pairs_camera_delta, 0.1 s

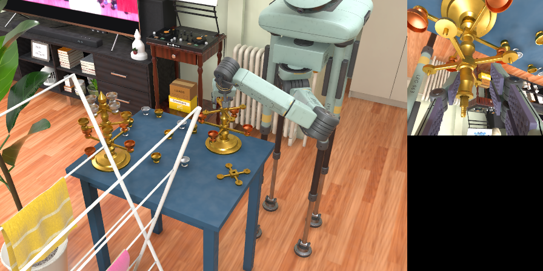R 71 -133 1653, -3 35 93, -100 2 -4, 42. Base. Camera 1044, 0 -83 -56

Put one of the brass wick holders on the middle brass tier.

position x=-51 y=+8 z=-27 rotation rx=-5.5 ry=+0.3 rz=-0.4 grip=+15
